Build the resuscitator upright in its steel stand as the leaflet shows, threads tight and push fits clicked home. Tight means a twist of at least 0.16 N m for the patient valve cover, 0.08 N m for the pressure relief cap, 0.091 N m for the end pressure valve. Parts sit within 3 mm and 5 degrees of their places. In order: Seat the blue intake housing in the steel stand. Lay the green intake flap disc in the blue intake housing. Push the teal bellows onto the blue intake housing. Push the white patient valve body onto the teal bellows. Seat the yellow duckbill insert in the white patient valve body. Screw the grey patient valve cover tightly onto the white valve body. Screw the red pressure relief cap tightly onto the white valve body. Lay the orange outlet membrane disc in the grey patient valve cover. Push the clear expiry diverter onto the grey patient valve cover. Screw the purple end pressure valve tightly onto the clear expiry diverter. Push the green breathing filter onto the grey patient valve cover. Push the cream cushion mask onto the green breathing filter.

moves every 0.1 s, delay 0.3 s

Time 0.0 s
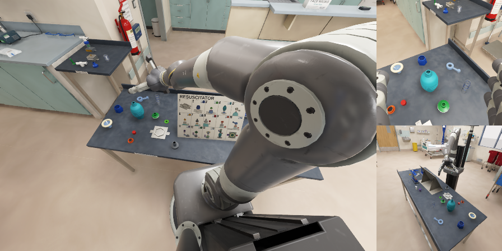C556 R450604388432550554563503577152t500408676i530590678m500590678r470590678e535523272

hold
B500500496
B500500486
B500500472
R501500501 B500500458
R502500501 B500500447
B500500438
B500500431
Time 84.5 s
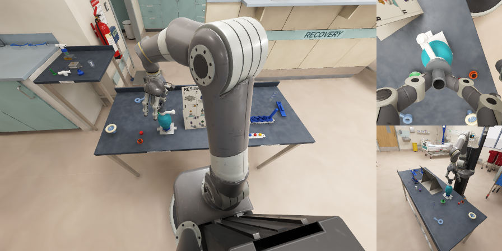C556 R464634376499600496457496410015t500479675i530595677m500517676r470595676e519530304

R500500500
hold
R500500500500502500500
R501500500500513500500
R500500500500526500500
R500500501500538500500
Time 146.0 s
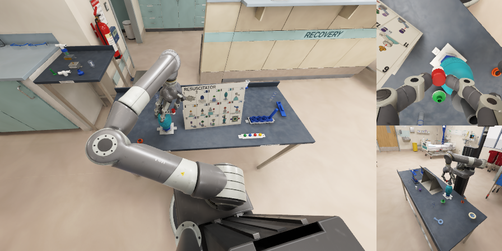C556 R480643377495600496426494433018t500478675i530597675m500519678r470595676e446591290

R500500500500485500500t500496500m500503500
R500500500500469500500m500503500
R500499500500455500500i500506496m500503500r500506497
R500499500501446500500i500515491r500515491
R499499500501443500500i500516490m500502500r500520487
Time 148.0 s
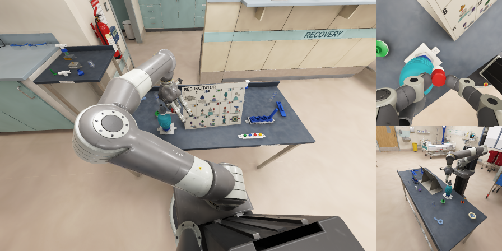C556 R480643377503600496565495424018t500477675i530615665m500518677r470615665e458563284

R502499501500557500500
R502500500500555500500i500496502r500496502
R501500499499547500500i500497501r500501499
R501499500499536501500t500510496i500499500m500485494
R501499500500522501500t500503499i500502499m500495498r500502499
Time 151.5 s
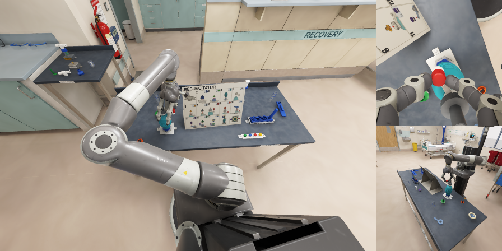C556 R480643377497600496445495417018t500478675i530600674m500519678r470600674e447587289

hold
hold
hold
hold
R501499499
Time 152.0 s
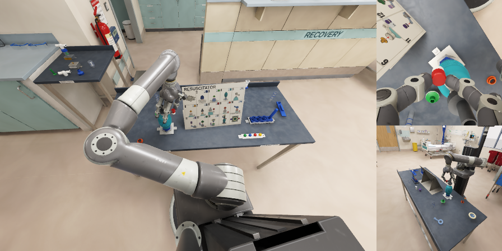C556 R480643377497600496437495423018t500478675i530595676m500519678r470595676e447588289

hold
R501499500
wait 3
R501499500500506500500
R501499500500511500500
R501499500500513500500
R501499499500512500500
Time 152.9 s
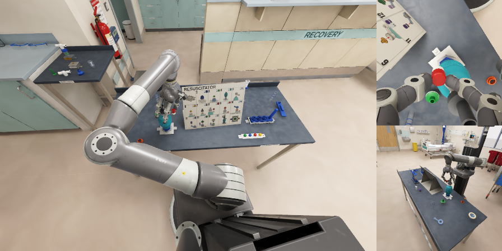C556 R480643377496600496435495425017t500478675i530595676m500519678r470595676e446588290

R501499499500507500500
R501499500500503500500t500510497m500484494
Rt500503499m500495498
Rt500499500m500501500
Rt500498500m500502500
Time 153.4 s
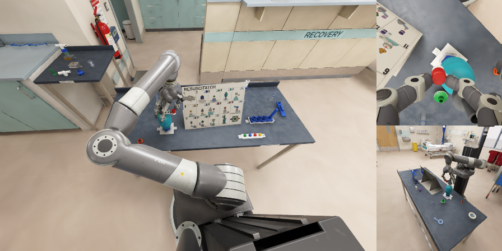C556 R481643377496600497424495436017t500478675i530595676m500518677r470595676e445592290

Rt500497500m500503500
Rt500496500m500504500
Rt500493500i500514492m500506500r500514492
Rt500495500i500520488r500519489
Ri500520487r500523486
R499500500i500515489m500502500r500516488
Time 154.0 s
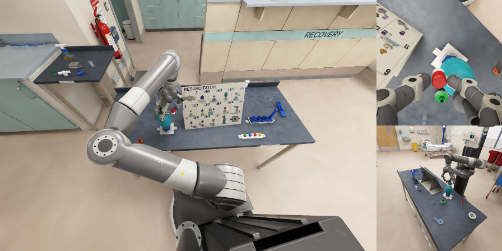C556 R481643377496600497423495436028t500473676i530598675m500524678r470598675e445592290

Ri500511492r500510492
Rr500506495
Ri500504497
R501500500
hold
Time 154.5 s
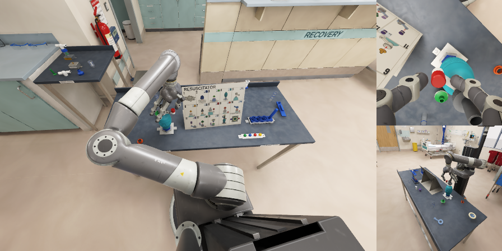C556 R480643377496600497423495436035t500470676i530624658m500528678r470624658e445592290

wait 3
R500500500
hold
hold
R500501500500495500500
R500501500500489500500
R499501500500486501500
R499501500500485501500
R500501500500484500500
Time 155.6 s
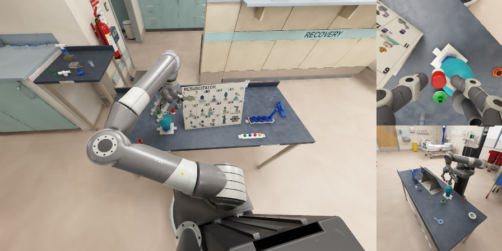C556 R481644377496600496429495430035t500470676i530624657m500528678r470624657e446590290

R500500500500484500500
R500500500500485500500
R500501500500485500500
R499501500500486500500
R499501500500488500500
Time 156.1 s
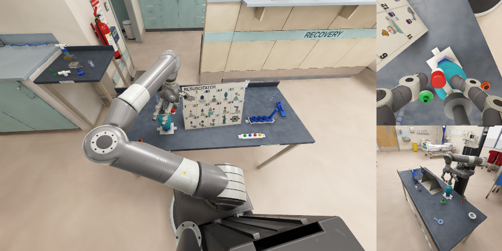C556 R480644377497600495453494412035t500470676i530624657m500528678r470624657e448584289

R500500501500493500500
hold
hold
Rt500504500m500496500
Rt500507500m500494500
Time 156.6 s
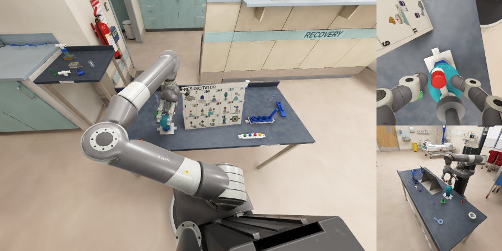C556 R480645378498600494469494405035t500470676i530624657m500528678r470624657e449581289

Rt500505499i500499501m500492498r500498501
Rt500502500i500500499m500498500r500500499
Rt500504500m500496500r500501499
hold
Rt500501500
Rt500506498i500503497m500490497r500497503
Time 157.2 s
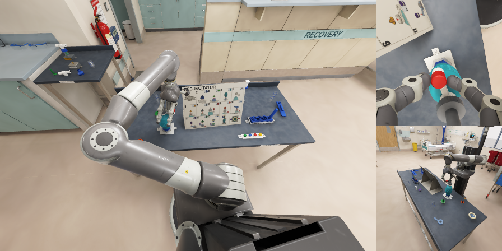C556 R480645378498600494468494405024t500475675i530623659m500522677r470623658e449581289

Rt500513495i500499500m500479491r500493506
Rt500519492i500496503m500472487r500493506
Ri500495504r500492506
Rt500519492i500496503m500472487r500492506
Rt500519493i500497502r500492506
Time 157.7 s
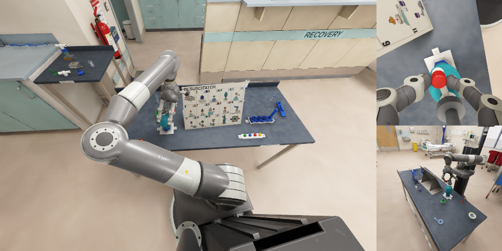C556 R480645378497600494468494405018t500478675i530614666m500519677r470619661e449581289

Rr500492505
Ri500499500r500492505
Rr500492505
Rr500492505
Ri500504497r500493504
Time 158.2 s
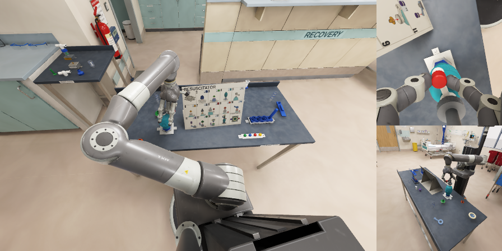C556 R480645378498600494468494405017t500478675i530606672m500519677r470607670e449581289

R501499499500503500500
R501499499500507500500
R500499500500508500500
R500499500500507500500r500498501
R500499500500504500500
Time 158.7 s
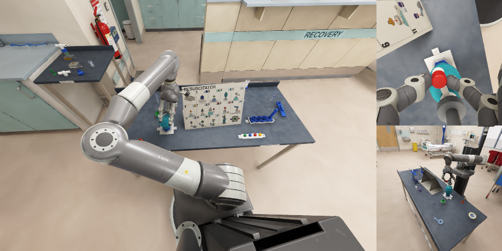C556 R480645377497600494464494407017t500478675i530602674m500519677r470599675e448582289

R501500500500502500500
hold
hold
R500499500t500514495i500505497m500479491
Rt500505499i500502499m500492498
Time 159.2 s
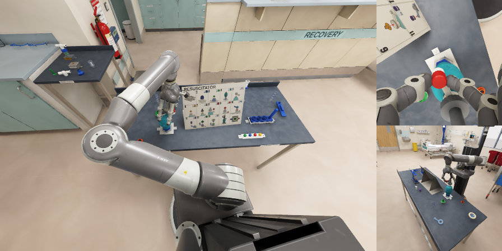C556 R480645378497600495458494410017t500478675i530602674m500519677r470597676e448584289

Rt500499500i500501500m500501500
Rt500498500i500499500m500502500
Rt500497499m500503499
Rt500496500i500497502m500503500
Rt500494500i500510494m500506500r500513492
Ri500515490r500517490
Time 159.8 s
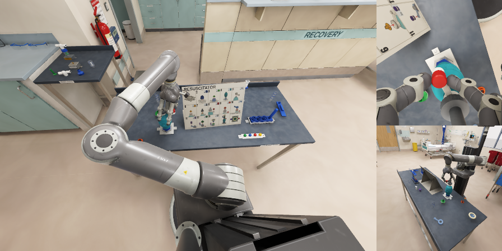C556 R480644378497600495457494410023t500476675i530601674m500522677r470597676e448584289

Ri500515489r500516490
Ri500508494r500515489
Ri500505496m500501500r500511491
Ri500505496r500508493
Ri500505496r500505496
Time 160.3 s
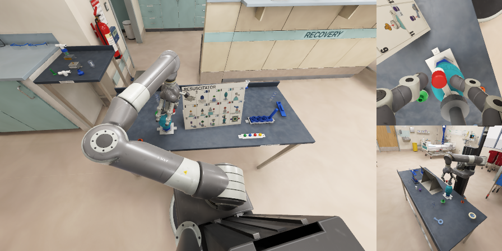C556 R480644378497600495457494410034t500470676i530614666m500527678r470616664e448584289

Ri500505496
Ri500505496
Rt500499501i500505496m500501501
Rt500491503i500505495m500509503
Rt500471507i500504496m500529506
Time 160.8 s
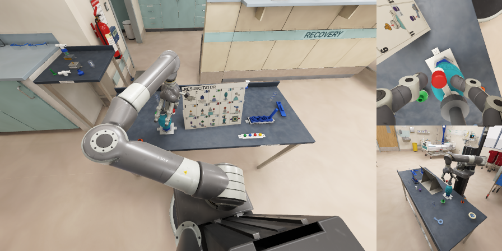C556 R480644378497600495457494410035t500470676i530619662m500528678r470625657e448584289

Rt500452504i500505496m500547503
Rt500448497m500550497
Ri500504496m500534494
Rt500478493i500501499m500517495
Rt500490496
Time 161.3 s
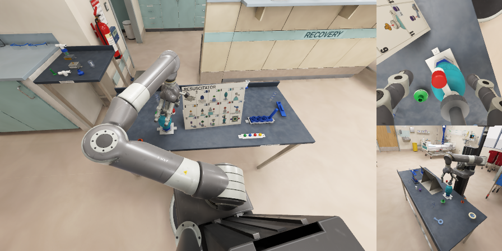C556 R480644378497600495457494410123t500428682i530624658m500574683r470625657e448584289

Rt500496498
R500499500
R500491500t500499500
R500481500t500504500m500496500
R499471499t500513500m500488500
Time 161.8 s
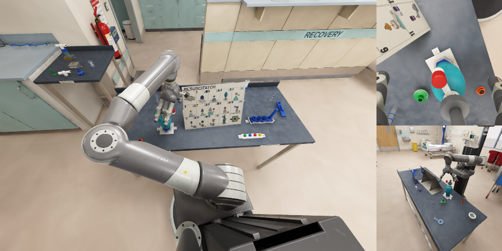C556 R480644378497600495457494410152t500408676i530625657m500590678r470625657e448584289

R495466499500498500500m500488500
R479469496500488500500t500510499m500489499
R463477492500476500500t500507500m500489500
R455486489501468499500t500507500m500488500
R457493488501464500500t500507500m500488500
